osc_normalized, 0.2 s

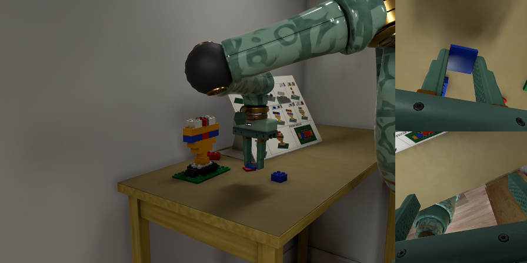R 543 -361 1188, 0 0 -100, 0 -100 0, 110. L 394 227 865, 1 1 -100, 99 14 1, 31. Base. Camera -269 876 1134, 80 -57 -19, -58 -81 -2

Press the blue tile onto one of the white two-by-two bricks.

[0.000, 0.000, 0.000, 0.000, 0.000, 0.000, -1.00, 0.061, 0.004, 0.151, -0.001, -0.002, 0.021, 0.62, 0.000, 0.000, 0.000]
